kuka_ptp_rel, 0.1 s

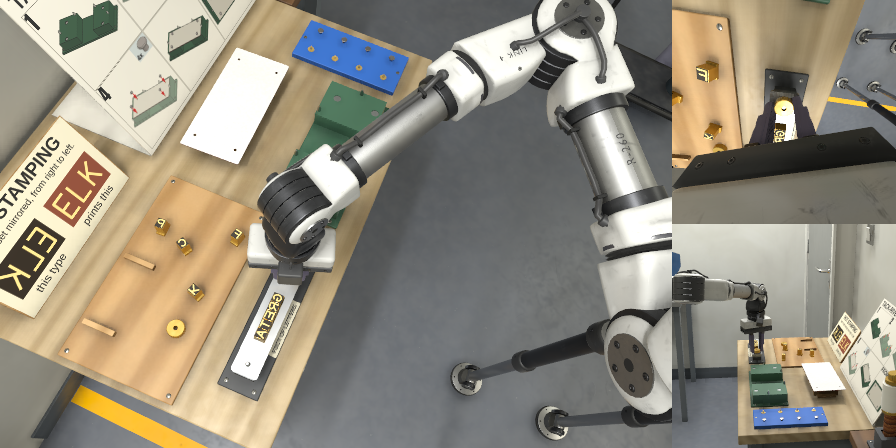R joints 58 100 -100 121 94 -76 -50, 657 11 48, 1 1 -100, -93 -38 -1, 25. Torso joints 616. Base. Camera 566 232 771, 8 -41 -91, -91 -40 10

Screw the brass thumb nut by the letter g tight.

PTP_REL {A1 -0.13, A2 0.38, A3 -0.52, A4 -0.13, A5 0.29, A6 0.66, A7 12.72}
GRIP(0.5)
SET_torso({t1 1.6})
